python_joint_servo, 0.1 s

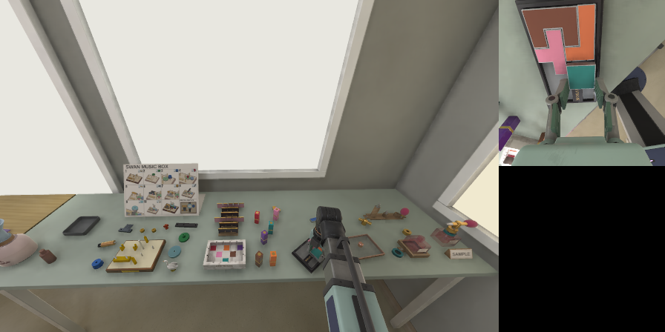R joints -24 96 46 37 0 -96 44, 544 219 43, 0 0 -100, -35 -94 0, 42. Torso joints 526. Base. Camera 30 220 740, 71 48 -51, 56 -83 0
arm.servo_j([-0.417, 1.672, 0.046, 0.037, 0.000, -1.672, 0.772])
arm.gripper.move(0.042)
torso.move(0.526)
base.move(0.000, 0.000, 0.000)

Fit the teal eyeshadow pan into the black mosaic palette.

arm.servo_j([-0.417, 1.658, 0.046, 0.037, 0.000, -1.657, 0.772])
arm.gripper.move(0.038)
